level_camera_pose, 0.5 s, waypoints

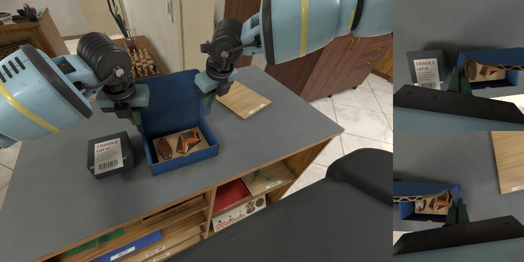R 37 345 449, -15 96 24, 80 -3 60, 3. L -173 345 364, -4 97 25, 100 2 8, 3. Base. Head -24 47. Camera 1366, 0 73 68, 100 0 0
R509586362485596524580497560003 L457586341496597525600502508003 B500500500 E500500

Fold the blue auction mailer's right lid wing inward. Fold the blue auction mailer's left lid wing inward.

R510592355478584550590497543004 L462589337483589541594502534004
